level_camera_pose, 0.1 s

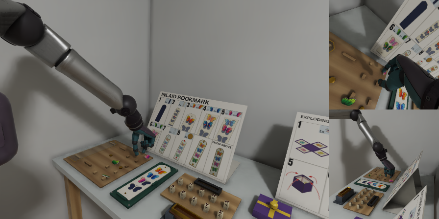R -87 381 707, -8 99 -8, 63 11 77, 12, tips 15 28 124, 15 66 125, 6 44 75, -10 40 66, -21 39 59. Base. Camera 423, 1 26 96, 100 -4 0
R478595427492599492563511577012t500500500i500500500m500500500r500500500l500500500 B500500500

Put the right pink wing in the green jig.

R478595428492599493565511575012r500500499
